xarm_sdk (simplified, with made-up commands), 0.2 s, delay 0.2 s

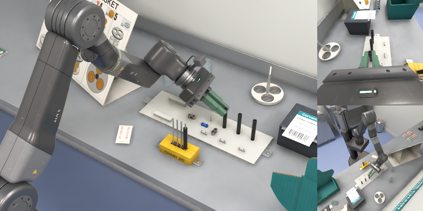R 492 -456 74, -22 -79 -57, -96 27 0, 10. Camera -609 -530 1062, 73 17 -66, 20 -98 -3
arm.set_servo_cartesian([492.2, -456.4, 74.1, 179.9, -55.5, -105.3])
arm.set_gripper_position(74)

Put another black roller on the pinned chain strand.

arm.set_servo_cartesian([482.2, -448.0, 121.4, 180.2, -55.7, -106.1])
arm.set_gripper_position(3)
